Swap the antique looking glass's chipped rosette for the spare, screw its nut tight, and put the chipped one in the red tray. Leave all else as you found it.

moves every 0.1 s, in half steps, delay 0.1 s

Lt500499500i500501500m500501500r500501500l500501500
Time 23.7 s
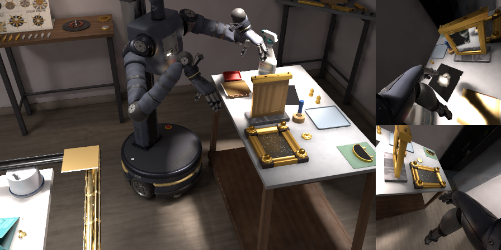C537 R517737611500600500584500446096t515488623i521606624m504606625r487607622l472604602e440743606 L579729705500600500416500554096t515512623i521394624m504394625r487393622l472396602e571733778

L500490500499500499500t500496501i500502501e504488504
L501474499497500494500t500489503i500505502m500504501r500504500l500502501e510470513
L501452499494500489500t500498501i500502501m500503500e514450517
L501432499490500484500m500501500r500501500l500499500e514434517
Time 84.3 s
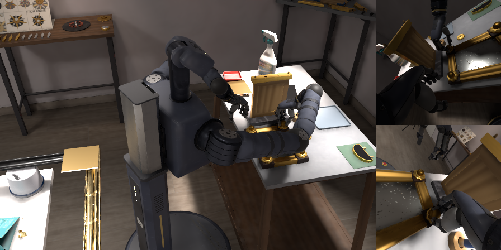C537 R607769616500600500415500552017t516531624i521564626m503562625r488557622l472560609e596728537 L552756610500600500417500444058t515490624i521416626m504417625r488416622l472414609e495703668

R499498499499496499500t500499500i500502500m500502500r500502500l500502500
R500498500499506499500t500498500i500504500m500504500r500504500l500504500
R500500500501534499500
R500500500501572499500e534540415
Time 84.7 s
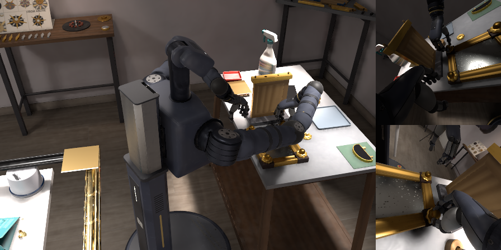C537 R606768616500600500409500542022t516528624i521566626m503564625r488559622l472562609e594725541 L552756610500600500417500444058t515490624i521416626m504417625r488416622l472414609e495703668

R503500497500592500500t500500499
R500500497500600500500
R499500499500600500500t500499500m500501500r500507500l500506500
R496500501501598501500e496544451
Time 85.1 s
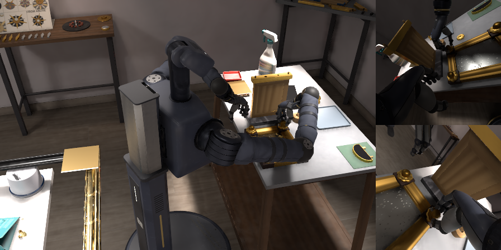C537 R607768616501600499452501588025t516527624i521568626m503566625r488561622l472564609e600733523 L552756610500600500417500444058t515490624i521416626m504417625r488416622l472414609e495703668

R497500500503598500500e473570484
R500500500500602500500t499500500e467562504
R501500501500606500500t500502500i500498500r500499500l500499500
R503498500499608499500t500506499i500495499m501499500 L500500500
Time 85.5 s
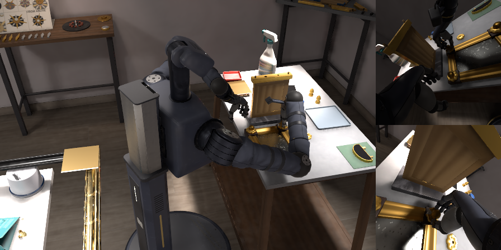C537 R606768616500600500526500597026t515526624i521568626m503567625r488568622l472569609e596745517 L552756610500600500417500444058t515490624i521416626m504417625r488416622l472414609e495703668

R500500500499596499500t500504500i500494499m501496500r500494500l500495500
R500500500499558499500t500501501i500494500l500495500
R500502500499524499500t500499500i500500501m500496500r500495500l500495500
R500502500499504499500t500502500i500499500m500501501r500496500l501496500
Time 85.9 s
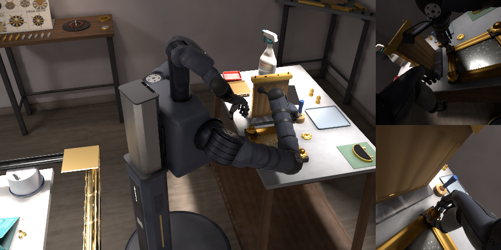C537 R607768616500600501579500561021t515528625i521564626m504563625r488563622l472565609e592748525 L552756610500600500417500444058t515490624i521416626m504417625r488416622l472414609e495703668

R499502499499484501500t501508498i500497498m500501500
R500502500499442501500t501513496i500493497m500499499
R500502500500408500500l500499500
R503500497500396500500t500512497i499494499m500497499
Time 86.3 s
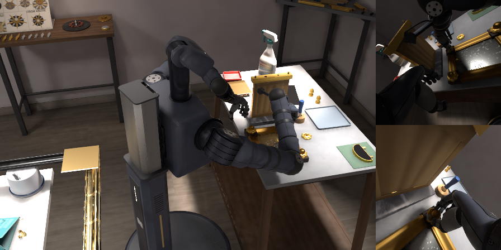C537 R606769617500600500567501574018t516530624i521563625m504564625r488559622l473561609e593748522 L552756610500600500417500444058t515490624i521416626m504417625r488416622l472414609e495703668

R504498499500396500500t500512497i499493498 L500500500
R503498500501396501500
R503500500501396501500
R503500500501396501500t499511497
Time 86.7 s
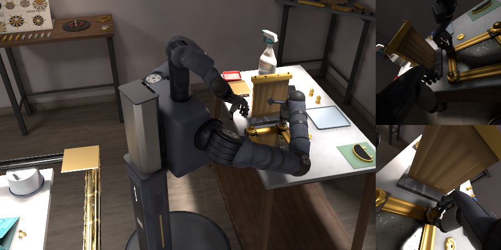C537 R606769616500600499495501600017t516531624i521563625m504563625r488559622l473561609e597743518 L552756610500600500417500444058t515490624i521416626m504417625r488416622l472414609e495703668

R501500501501396501500
R501500501501398501500
R501498501500400500500
R499498501500428500500
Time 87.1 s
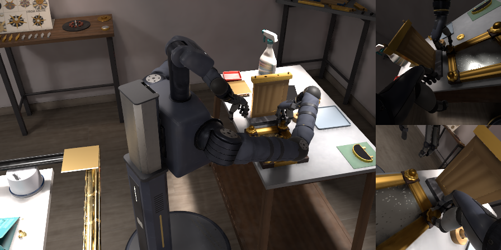C537 R607769616500600500427500568017t516532624i521564625m504563625r488559622l473561609e596734532 L552756610500600500417500444058t515490624i521416626m504417625r488416622l472414609e495703668

Rt498510497
R499498501500494500500
R499498501500498500500
hold
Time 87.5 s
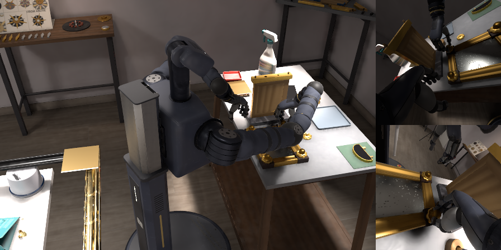C537 R607768616500600500409500542017t516531624i521564625m504563625r488559622l473561609e593727542 L552756610500600500417500444058t515490624i521416626m504417625r488416622l472414609e495703668

Rt498510497i500493498
Rt499505499i500497500m500499500
R499498501500498500500t500499500i500501500m500501500
R499498501500500500500t500498500i500502500m500502500r500502500l500502500
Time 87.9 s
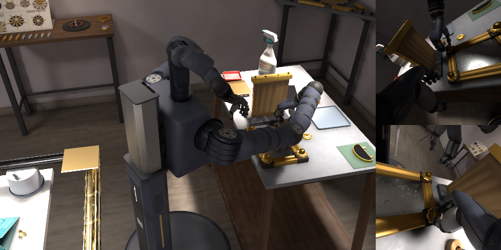C537 R607768616500600500409500541018t516531624i521564625m504564625r488559622l473561609e593727542 L552756610500600500417500444058t515490624i521416626m504417625r488416622l472414609e495703668

R499498501500506500500t500498500i500503500m500503500r500504500l500504500
R500498500500534500500l500503500
R501500499500570500500i500501500r500502500
R503502497500594500500
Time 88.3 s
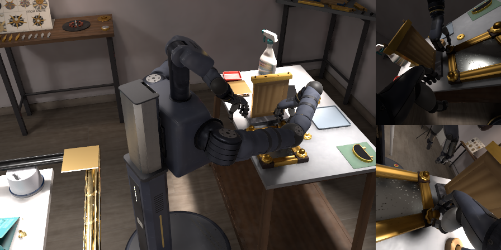C537 R606768617500600500414500551024t516527624i521566625m504566625r488562622l473564609e594730539 L552756610500600500417500444058t515490624i521416626m504417625r488416622l472414609e495703668

R500500497500602500500
R499498499500604500500t500499500r500501500l500502500e513532422
R497500500501602501500e499538448 L500500500
R497500500501602501500r500501500e483546477
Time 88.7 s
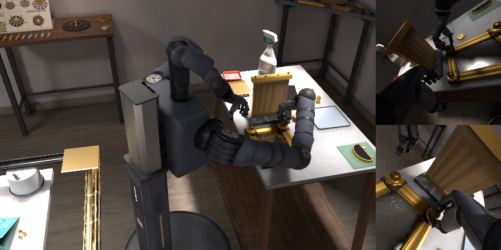C537 R607768616501600499472501596024t516528624i521567625m504567625r488563622l473564609e598740521 L552756610500600500417500444058t515490624i521416626m504417625r488416622l472414609e495703668

R500500500500606500500
R500498500500606500500t499501500i500499500m500499500r500503500l500502500
R499500501500606500500
R499502501499590499500t499505500i500495500m500495500r500496500l500496500
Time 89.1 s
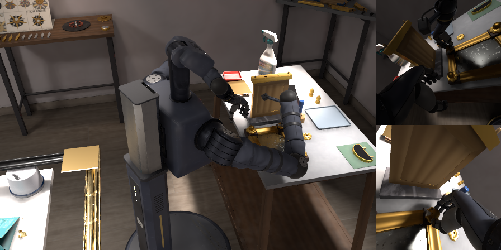C537 R607768616500600500548500588025t516527624i521567625m504567625r488565622l473566609e594748519 L552756610500600500417500444058t515490624i521416626m504417625r488416622l472414609e495703668

R497502503499550499500i499500500m500495500 L499500501
R499502501499518499500t501500500i500501500m500495500
R500502500497502500500t501505498i500497499m500501499r500497499l500497500
R500502500499492501500t501510497i500494499m500500499
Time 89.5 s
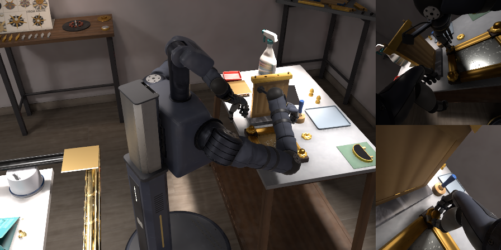C537 R606768616501600501581499559020t514529625i521566625m504562625r488561622l472563609e590749526 L552756610500600500417500444058t515490624i521416626m504417625r488416622l472414609e495703668

R500500500500480500500t501511497l500499500
R500498500500458500500
R500498500499426501500t501511498i500494499m500499500
R500498500499404501500t501512497i500493498
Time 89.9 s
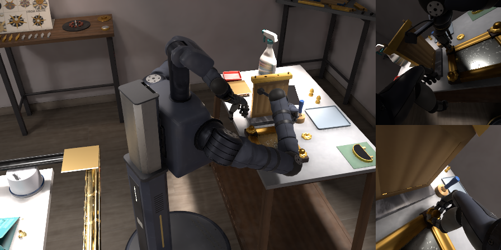C537 R606768616500600500569500572018t515530624i521564626m504562625r488559621l472561609e592749523 L552756610500600500417500444058t515490624i521416626m504417625r488416622l472414609e495703668

R500498500500398500500t501513496i500492497m500498499
R500498500501398501500
R501496501501398501500t501514496i499490497m500496499r500498500l500498500
R501496501501398501500
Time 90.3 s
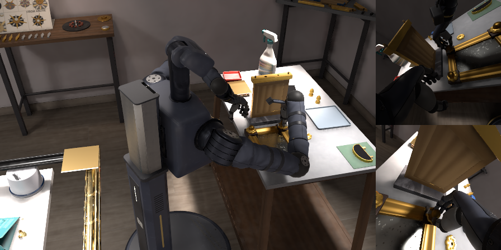C537 R607768616500600499502501600017t515532624i522564625m504562624r488559621l472561609e596744518 L552756610500600500417500444058t515490624i521416626m504417625r488416622l472414609e495703668

R499496501501398501500
R499496501500398500500
R500498500500400500500
R497500500500416500500
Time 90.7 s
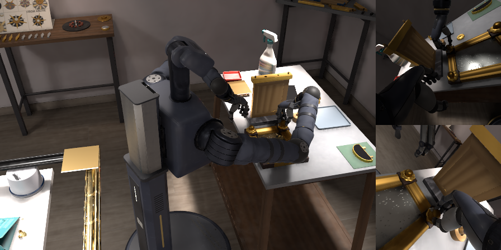C537 R607768616500600500431500572016t515532624i521564625m504562625r488557621l472559609e596735531 L552756610500600500417500444058t515490624i521416626m504417625r488416622l472414609e495703668

R497498500500456500500
R499498499
R499500499497498500500
R499500499
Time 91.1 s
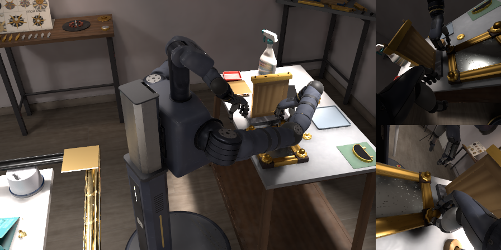C537 R607768617500600501409499542016t514532624i521564625m504561625r488557621l472559609e593728542 L552756610500600500417500444058t515490624i521416626m504417625r488416622l472414609e495703668

hold
hold
R500498500
R500496500
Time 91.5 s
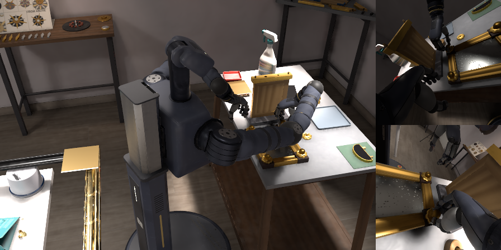C537 R607768616500600500409500541016t514532624i521564625m504561625r488557621l472559609e592727543 L552756610500600500417500444058t515490624i521416626m504417625r488416622l472414609e495703668

R500492500
R500490500
hold
hold
